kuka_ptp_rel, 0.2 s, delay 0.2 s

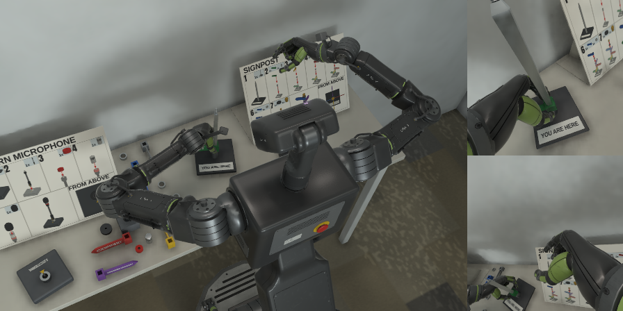R joints 49 74 -30 118 -93 53 -114, 482 -234 362, 13 76 -64, 99 -17 0, 29, tips 15 16 125, 15 77 126, 6 43 74, -10 40 66, -22 39 59. L joints 61 37 -84 110 39 -52 73, 454 7 85, -11 -35 -93, -96 28 1, 34, tips 15 -23 125, 25 -71 126, 6 -72 125, -10 -42 57, -22 -41 51. Torso joints 457. Base. Camera -487 474 1590, 48 -28 -83, -44 -90 5

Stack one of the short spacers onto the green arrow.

R: PTP_REL {A1 -4.99, A2 -1.03, A3 -2.36, A4 3.89, A5 -0.71, A6 -4.49, A7 -4.52}
R: GRIP(29.3)
L: PTP_REL {A1 0.87, A2 4.20, A3 0.60, A4 0.01, A5 4.23, A6 2.57, A7 -4.02}
L: GRIP(41.1)
